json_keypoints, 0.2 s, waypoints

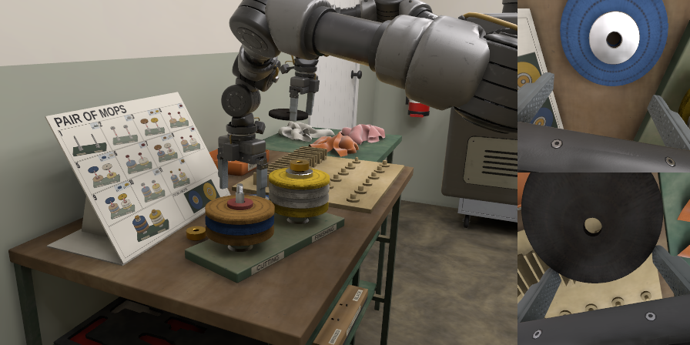R 608 -481 165, 8 -3 -100, -9 -100 3, 107. L 575 -5 61, 0 0 -100, -96 29 0, 110. Camera 93 913 405, 41 -87 -28, -90 -43 0
{"right": {"points": [598.3, -477.3, 284.7, 613.0, -418.1, 163.5, 602.2, -544.2, 166.7]}, "left": {"points": [574.8, -5.4, 180.9, 512.6, 13.3, 60.9, 637.2, -23.7, 61.0]}}

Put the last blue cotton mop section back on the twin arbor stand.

{"right": {"points": [597.9, -477.5, 285.1, 612.4, -423.0, 164.1, 602.4, -539.6, 167.0]}, "left": {"points": [575.0, -5.6, 161.7, 512.7, 13.1, 41.7, 637.4, -23.9, 41.8]}}
